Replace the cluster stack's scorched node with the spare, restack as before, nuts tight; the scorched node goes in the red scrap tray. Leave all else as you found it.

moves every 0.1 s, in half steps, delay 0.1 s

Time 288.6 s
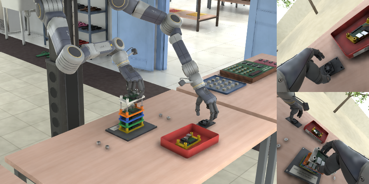C521 R496676693500600500572500431046t515516624i523577625m506577625r490542556l478542551e431621648 L581707702500600500427500569063t515492624i523414626m507414625r490460566l479461560e542614785

R496498501494498497500 L496498501500502500500t500495500i500504500m500505500
R494496503487498495500 L496498501500504500500
R494500503489498497500 Lt500495500i500504500m500505500
R499506501 Lt500496500i500505500m500504500
R497508500 Lt500494500i500503500
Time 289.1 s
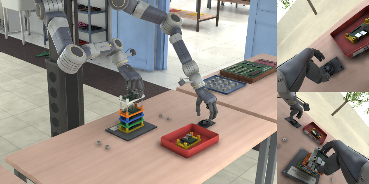C521 R496677693502600493573494432046t515516624i523577625m506577625r490542556l478542551e433621649 L581707703500600500428500570053t515487624i523419626m507420625r490460566l479461560e542614785

R497506500 Lt500498500i500502500
Lt500493499i500504499m500504499r500500499l500500499
R497500500 Lt500501500i500501500m499500500r500500501l500501500
Lm500499500r500500501
Ll500500501
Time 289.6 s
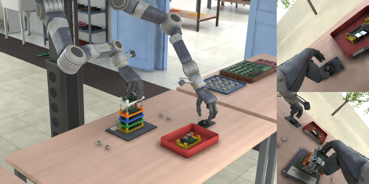C521 R496678693502600493573494432046t515516624i523577625m506577625r490542556l478542551e433622649 L581707703500600500428500570044t515482624i523423625m506423625r490460566l479461559e542614785

R497500500
R497510500
R497524500 L496500501
R497532500e497506503 L496516501
R497536500e498506504 L497532500
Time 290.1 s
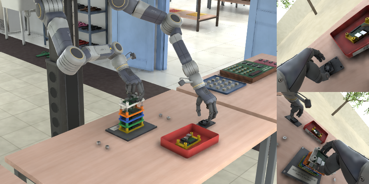C521 R496682693502600494573494432046t515516624i523577625m506577625r490542556l478542551e432623650 L581708703500600500428500570047t515484624i523422626m507422625r490460567l479461560e542614785

R497528500e498506504 L497534500
R497520500 L497528500
L499514501
R497502500
hold
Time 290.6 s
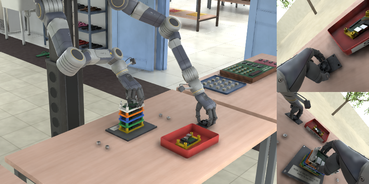C521 R496687693502600493573494432046t515516624i523577625m506577625r490542556l478542551e432624651 L581715703500600500428500570047t515484624i523422626m507422625r490460567l479461560e540618781

hold
Rt501513498i500494499m500494498
Rt500499500i500499500m500499500
Rt500499500i500501500m500502500
Rt500498500i500503500m500503500
R497498500t500497500i500504500m500504500
R497492500t500493500i500508500m500507500r500499502l500499501
R499474501t500495500m500505500r501497503l501498505
R497456500i500503500r500499506l500499503
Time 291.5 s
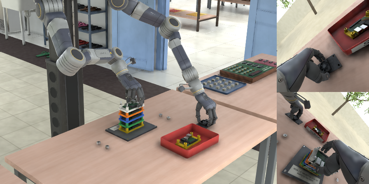C521 R496686693502600493573494432060t515509624i524584625m506584625r490542557l478541552e432624650 L581715703500600500428500570047t515484624i523422626m507422625r490460567l479461560e540618782

R493438496r500499504l501499505e502478484
R490430487l501499504e498470477
R479440473500498500500r500500502e478468468
R468456458501496501500t500501500r500500502l500500502e454468458
R455476438503494500500r500500502e422464450
